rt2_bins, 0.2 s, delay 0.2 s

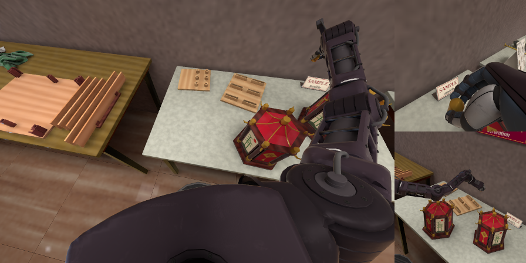R 548 -646 318, 47 -13 -87, -3 -99 14, 14, tips 14 24 104, 20 50 105, 5 51 105, -8 36 47, -18 35 43. Base. Camera 113 -19 673, 46 -10 -88, -21 -98 0

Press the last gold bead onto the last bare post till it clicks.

0 128 128 128 128 128 128 255 128 128 128 128 128 128 128 128 128 128 128 128 128 128 128 117 137 110
